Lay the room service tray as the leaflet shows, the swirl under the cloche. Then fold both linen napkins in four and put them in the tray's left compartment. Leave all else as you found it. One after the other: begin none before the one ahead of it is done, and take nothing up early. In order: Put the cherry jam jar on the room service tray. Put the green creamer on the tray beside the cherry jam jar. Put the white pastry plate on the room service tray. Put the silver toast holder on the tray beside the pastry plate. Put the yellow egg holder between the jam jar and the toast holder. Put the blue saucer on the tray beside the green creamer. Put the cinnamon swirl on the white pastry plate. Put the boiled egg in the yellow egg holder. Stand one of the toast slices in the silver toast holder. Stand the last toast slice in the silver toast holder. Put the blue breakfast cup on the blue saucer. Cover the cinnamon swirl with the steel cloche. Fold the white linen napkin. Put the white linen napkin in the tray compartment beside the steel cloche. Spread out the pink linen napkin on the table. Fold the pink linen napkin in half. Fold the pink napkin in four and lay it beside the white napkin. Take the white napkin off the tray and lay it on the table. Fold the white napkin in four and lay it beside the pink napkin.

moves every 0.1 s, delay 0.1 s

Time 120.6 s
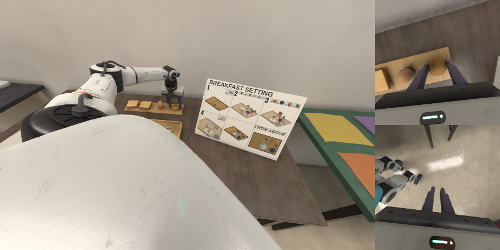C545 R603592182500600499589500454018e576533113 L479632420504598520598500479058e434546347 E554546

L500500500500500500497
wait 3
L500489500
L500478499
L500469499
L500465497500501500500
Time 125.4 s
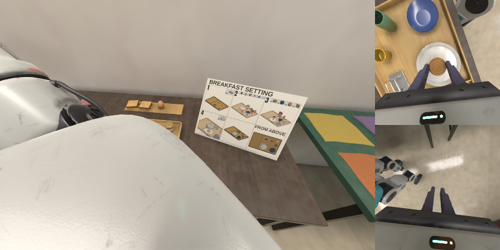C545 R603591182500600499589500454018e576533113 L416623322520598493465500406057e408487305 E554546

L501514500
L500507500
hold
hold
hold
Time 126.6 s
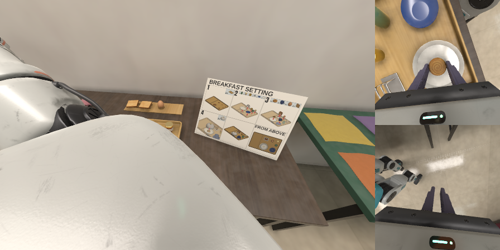C545 R603591182500600499589500454018e576533113 L416629322520598493466500406057e407490308 E554546

L500502500
L500502500
L500502500
L500503500
hold
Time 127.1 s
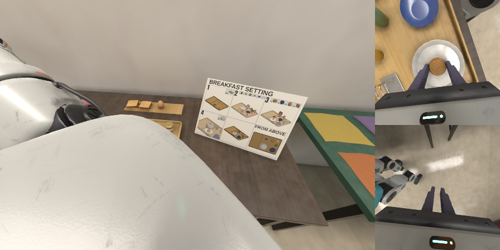C545 R603591182500600499589500454018e576533113 L416630322520598493466500406057e406492309 E554546

L500502500
L500500500
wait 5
L500500499500500500518
hold
L500500500
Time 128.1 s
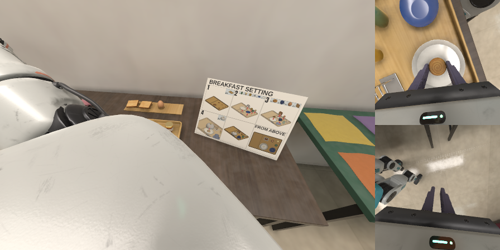C545 R603591182500600499589500454018e576533113 L416631322520598493466500406057e406492309 E554546

hold
hold
hold
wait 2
L500489500500500500494
L500477500
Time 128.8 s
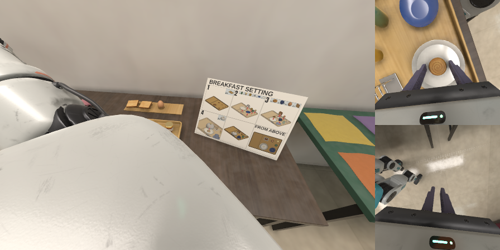C546 R603591182500600499589500454018e576533113 L416629322520598493466500406075e407490307 E554546

L500467500
L501463500
L503469505500498499500
L506478510500495499500e513485493
L507482511499494499500e524485510
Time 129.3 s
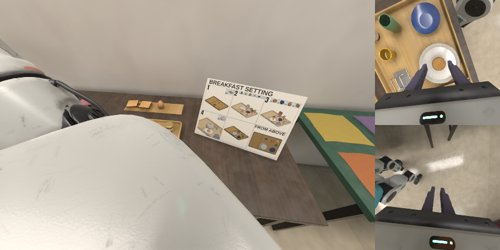C545 R603591182500600499589500454018e576533113 L417612324520598494469500405069e415478299 E554546

L509484515499492500500e535486522
L512489524500488500500e529492521
L516493530501485499500e519497515
L517494532501484499500e514498512
L517494532500484500500
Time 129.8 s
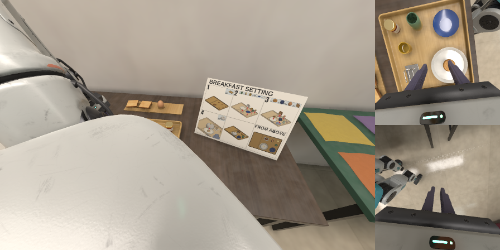C545 R603591182500600499589500454018e576533113 L424606337521598498492500400069e429473309 E554546

L517494532500483500500
L517493532500483500500
L517493532501484500500
L517494532501484500500
L517494532501484499500
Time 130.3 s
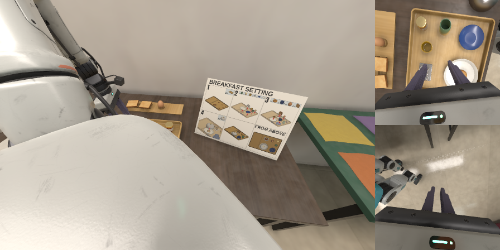C545 R603591182500600499589500454018e576533113 L433603355520598504523500403069e438473316 E554546

L517493532501484499500e512501508
L517493532500483500500e511501507
L516494532500483500500e513503508
L515496531500484500500e516504511
L514498531500484500500e515506513
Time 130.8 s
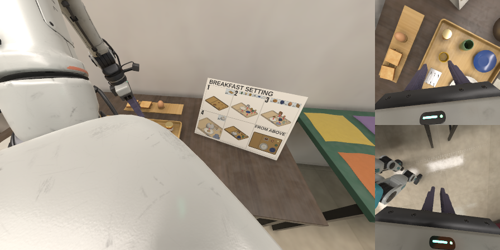C545 R603591182500600499589500454018e576533113 L442599372518598510552499415069e447475322 E554546

L511503531500484501500e510509514
L508508531500484501500e506513516
L507509531499483501500e509515518
L507509531499483501500e513517519
L507510530499484501500e511518518
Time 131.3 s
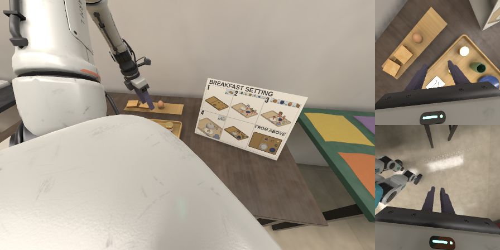C545 R603591182500600499589500454018e576533113 L447603390512599512576499435069e453482331 E554546

L507510530499484501500
L507510530499483501500
L507510530499484501500
L507510530499484501500e509524516
L506509529499484501500e503524514
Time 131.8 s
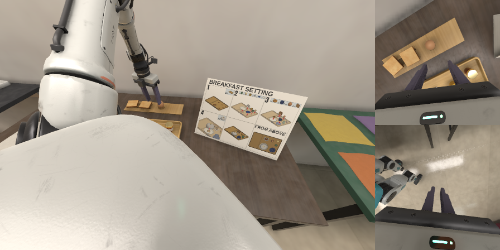C545 R603591182500600499589500454018e576533113 L451609408506599512594499465069e461495341 E554546

L506508527499486501500e502523512
L506507524500488501500e502522511
L505507520500489500500e501520509
L504506516500490500500e499518508
L502504514500492500500e499515506
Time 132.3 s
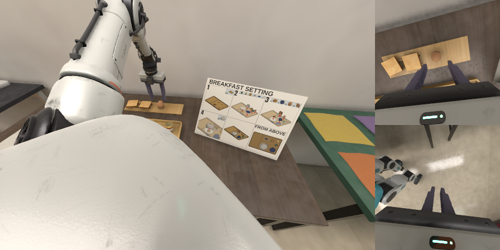C545 R603591182500600499589500454018e576533113 L453613418502599511599499485069e462507347 E554546

L502503510500495500500e500512505
L501502505e500506502
Le500501500
hold
hold
L500504501500500501488
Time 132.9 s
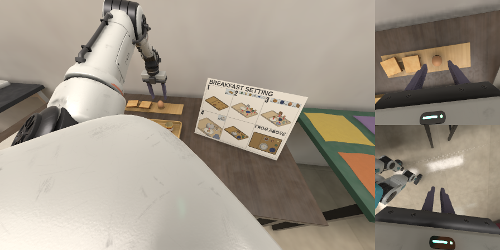C545 R603591182500600499589500454018e576533113 L454614421502599511599499489069e462510349 E554546

L500510501e496507502
L500514502e492509502
L500515502
L500515502
L500515502
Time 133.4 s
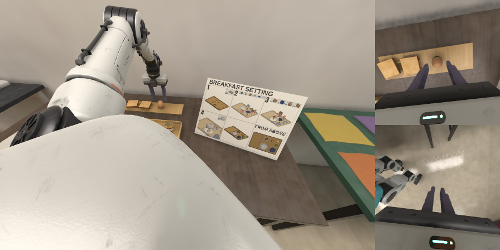C545 R603591182500600499589500454018e576533113 L454620422501599510599500489057e460516350 E554546

L500514501
L500512501
L500509501
L500507502
hold
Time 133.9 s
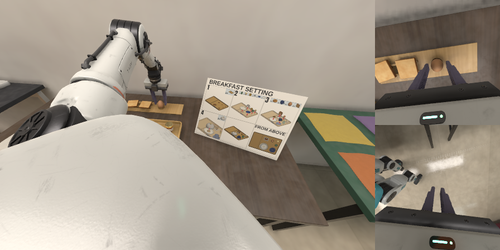C545 R603591182500600499589500454018e576533113 L454626422501599510599500489057e460521351 E554546

L499501500500499500500
hold
hold
L501500500500500500497
hold
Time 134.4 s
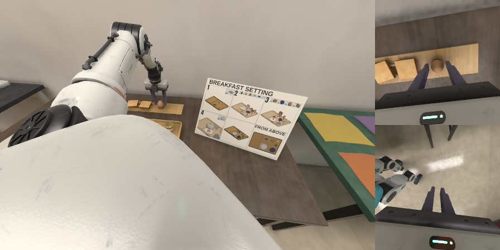C545 R603591182500600499589500454018e576533113 L454627423501599511599500490057e460521351 E554546

hold
L500500500500500500497
L500500500500500500497
L500500500500500500497
L500500500500500500497
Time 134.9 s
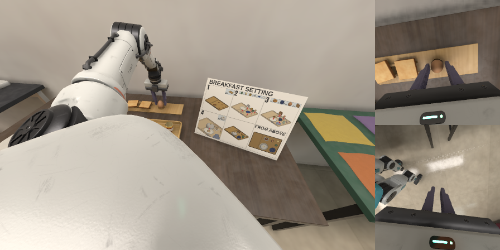C545 R603591182500600499589500454018e576533113 L454627423501599510599500490050e460521351 E554546

L500500500500500500497
L500500500500500500497
L500500500500500500497
L500500500500500500497
L500500500500500500497
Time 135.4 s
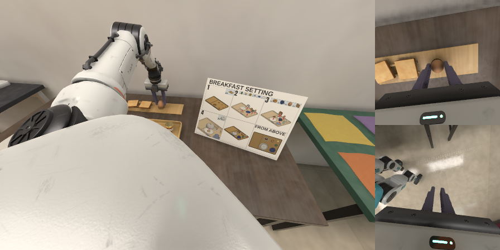C545 R603591182500600499589500454018e576533113 L454627423501599510599501490042e460521351 E554546

L500500500500500500497
hold
L500500500500500500497
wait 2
L500494500
L500488499
L500482498
L500477498
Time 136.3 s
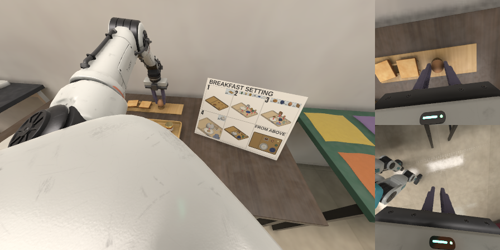C545 R603591182500600499589500454018e576533113 L454622422501599511599500490042e460517350 E554546

L500474495500501500500
L499474490500502500500
L498480481499503500500
L498488474499503500500
L497494470500503500500
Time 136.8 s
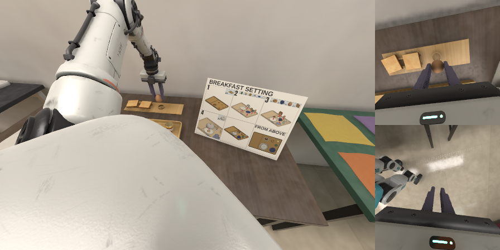C545 R603591182500600499589500454018e576533113 L453611414501599511599500486042e458502345 E554546

L497497469500504500500
L497499468499504500500
L496500468499504500500
L497500468499504500500
L497499468499504500500
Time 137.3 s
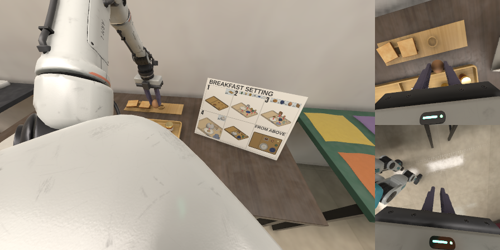C545 R603591182500600499589500454018e576533113 L452610397503599511598500479042e454489337 E554546

L497499469500504500500
L497499469500504500500
L497499468499504500500
L497500468499503500500
L497500469499504500500
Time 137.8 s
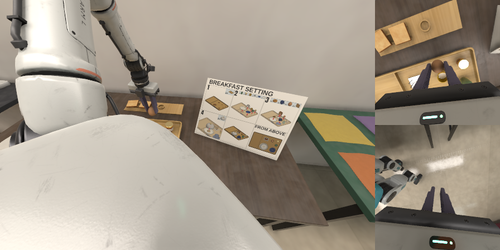C545 R603591182500600499589500454018e576533113 L450610380503599510596500472042e451481330 E554546

L497500470499504500500
L497502473500503500500
L498506477500502500500
L499510483499502500500
L499512489
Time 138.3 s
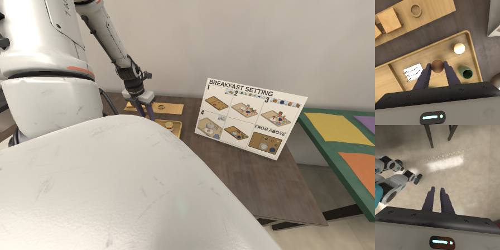C545 R603591182500600499589500454018e576533113 L449612366504599510594500466042e447478326 E554546

L499512495
L500510498
L500506500
hold
L500500500
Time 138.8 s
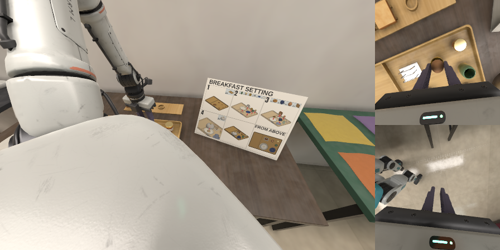C545 R603591182500600499589500454018e576533113 L449617365504599509594499466042e447480328 E554546

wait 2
L500502500
L500504500
L500505500
L500505500
L500505500
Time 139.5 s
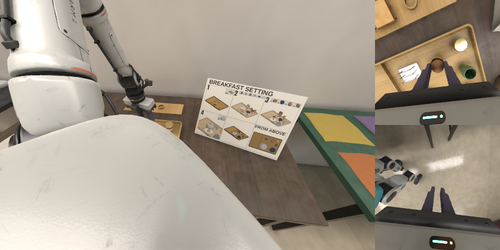C545 R603591182500600499589500454018e576533113 L449619365504599509594499466042e447482330 E554546

L500505500
L500505501
L500504500
L500504500
L500504500
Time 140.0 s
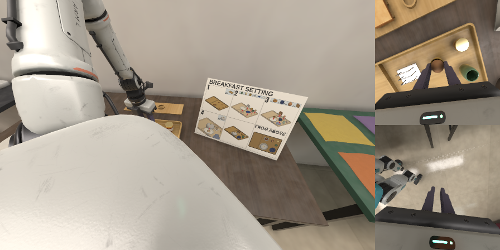C545 R603591182500600499589500454018e576533113 L449621365504599509594499466042e446484332 E554546

L500503500
L500502500
hold
L500501500
L500502500
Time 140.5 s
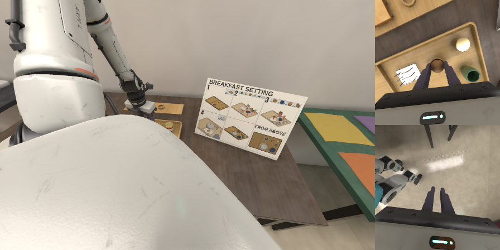C545 R603591182500600499589500454018e576533113 L449622365504599509594499466042e446485332 E554546

hold
L501501500
hold
L500500500
hold
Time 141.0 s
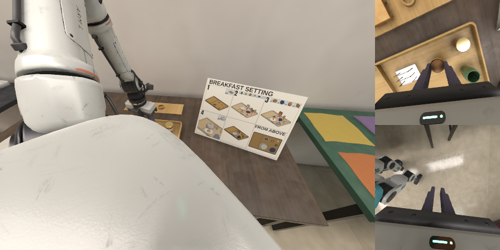C545 R603591182500600499589500454018e576533113 L449623365504599509594499466042e446485333 E554546

hold
hold
hold
hold
L500500500500500500521
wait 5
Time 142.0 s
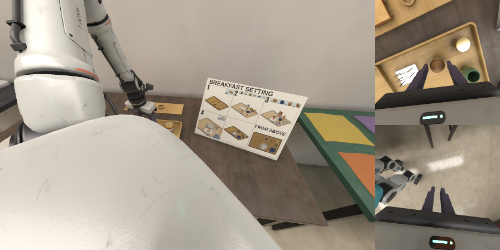C545 R603591182500600499589500454018e576533113 L449623365504599509594499466063e446485333 E554546

L500491499500501501520
L500481500
L500473501501500500500
L499470502
L495471511503498499500
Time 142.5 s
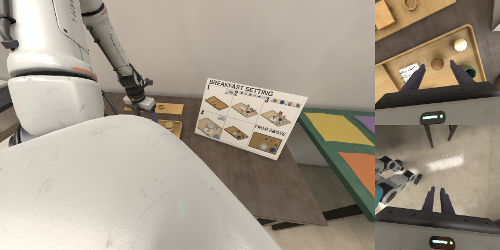C545 R603591182500600499589500454018e576533113 L449614365504599510594500465083e447478325 E554546

L490475522507497498500
L487485531510497497500
L484495535512496497500
L483499538513495497500
L484499538513495497500
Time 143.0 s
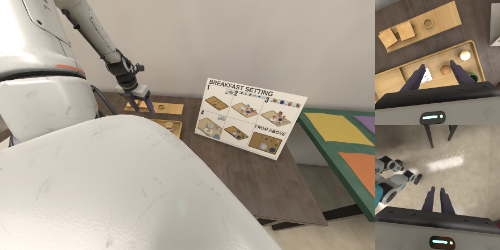C545 R603591182500600499589500454018e576533113 L442605379507596527596501471083e437477321 E554546

L484499537513496497500
L483499537513496497500
L483498537513495497500
L483498537513495498500
L484500537513496498500
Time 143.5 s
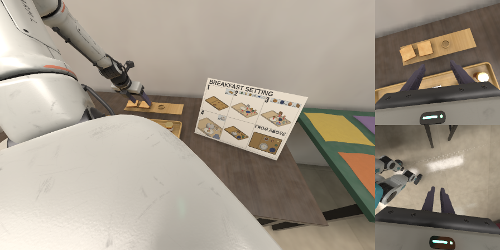C545 R603591182500600500589500454018e576533113 L433604400509586550598501480083e423486322 E554546

L485502536513496497500
L488510532513496497500
L493518528513497498500
L497523523511497499500
L499523518509498499500
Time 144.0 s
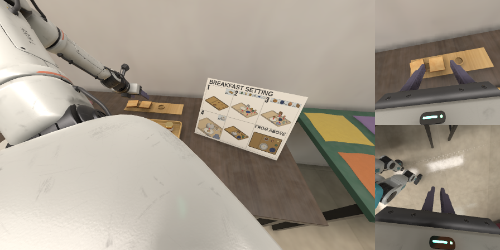C545 R603591182500600500589500454018e576533113 L427610418509572569599501487083e411504326 E554546

L500521514508498499500
L501518511507498499500
L500515509506499500500
L500511508504499500500
L500506504
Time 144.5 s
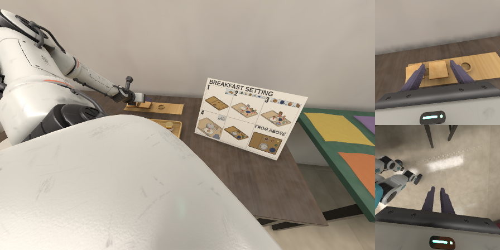C545 R603591182500600499589500454018e576533113 L427620425507562578599501490083e408518329 E554546

L500502501501500500500
hold
hold
L500503500500500500496
L500506501
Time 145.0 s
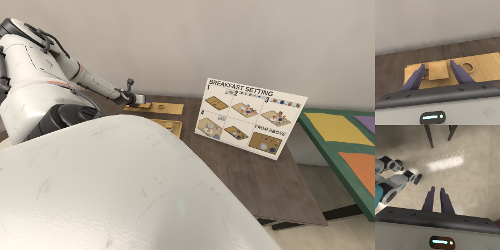C545 R603591182500600499589500454018e576533113 L427621425507561579599501490083e408519330 E554546

L500509502499500499500
L500510503
L500511503
L499510502
L499509502
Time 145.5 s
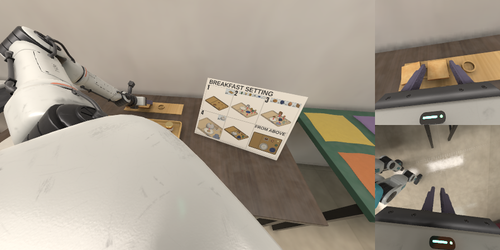C545 R603591182500600499589500454018e576533113 L427626427508562578599500490079e409524332 E554546

L500508501
L500506501
L500504501
L500502501
hold
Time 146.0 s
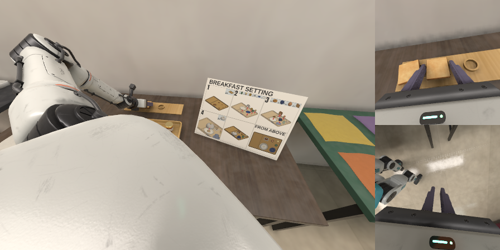C545 R603591182500600499589500454018e576533113 L427630427508562578599500490079e410526333 E554546

hold
L500500500500500500497
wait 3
L500500500500500500497
L500500500500500500497
L500500500500500500497
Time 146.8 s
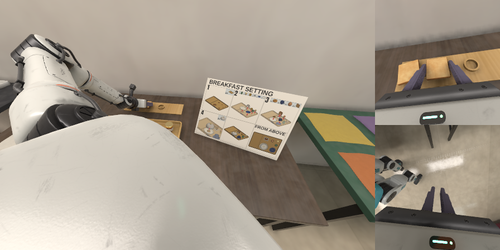C545 R603591182500600499589500454018e576533113 L427630427508562578599500490073e410526333 E554546

L500500500500500500497
hold
L500500500500500500497
L500500500500500500497
L499500500500500500497
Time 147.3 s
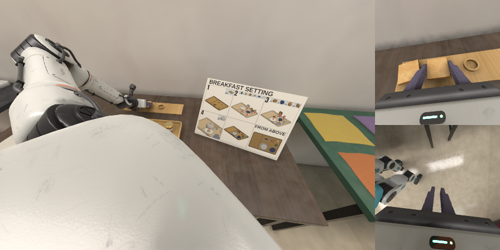C545 R603591182500600499589500454018e576533113 L427630427508562578599500490069e410526333 E554546

L499501500500500500497
L500501500500500500497
L500501500500500500497
L500501500500500500497
L500501500500500500497
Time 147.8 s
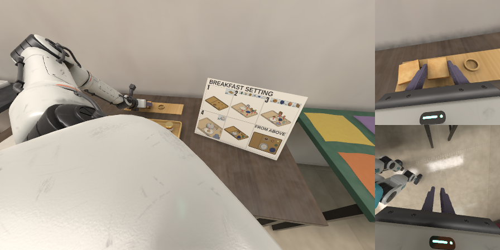C545 R603591182500600499589500454018e576533113 L426630427508561578599500490065e410526333 E554546

L500501500500500500497
L500501500500500500497
L500501500499500500497
L500501500499500500497
L500501500500500500497
L500500500500500500497
L500500500500500500504
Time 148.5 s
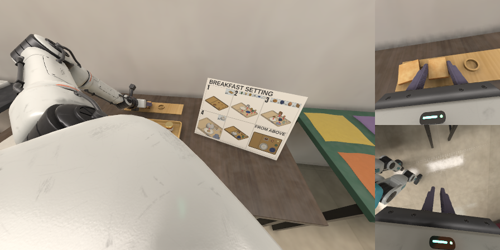C545 R603591182500600499589500454018e576533113 L426630427508562578599500490061e410526333 E554546

hold
hold
hold
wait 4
L500493500
L500486500
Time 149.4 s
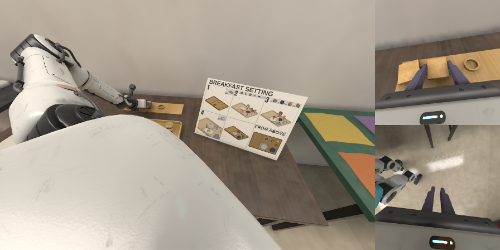C545 R603591182500600499589500454018e576533113 L426630427508562578599500490066e410525332 E554546

L500479499499500500500
L499476498498500500500
L498477493494500500500
L499482489491500501500
L500490492493500501500
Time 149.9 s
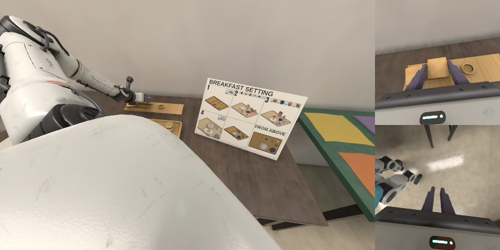C545 R603591182500600499589500454018e576533113 L426618425507566574600500490066e410513329 E554546

hold
hold
L500500500
hold
hold
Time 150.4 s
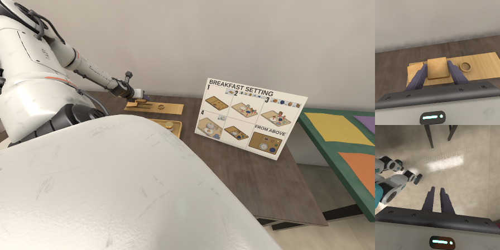C545 R603591182500600499589500454018e576533113 L426617423507570571600500490066e411511329 E554546

hold
L499500500500500500496
hold
L500500500
hold
hold
